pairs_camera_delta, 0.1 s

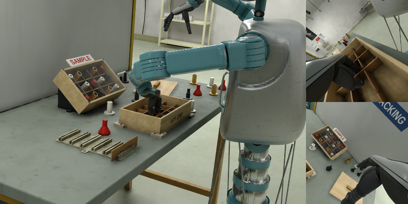R 117 -339 2020, -8 95 30, -95 -16 27, 96, tips 15 -12 123, 21 106 124, 4 106 125. L 2 56 1785, -3 93 35, -46 30 -83, 14, tips 15 -32 125, 24 -61 125, 7 -62 125. Base. Camera 628, 8 -95 -30

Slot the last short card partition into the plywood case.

R: position x=+0 y=+0 z=+0 | L: position x=+1 y=-7 z=-2 grip=+1 thumb thumb_x=+0 thumb_y=+1 thumb_z=+0 index index_x=+0 index_y=+0 index_z=+0 middle middle_x=+0 middle_y=+0 middle_z=+0
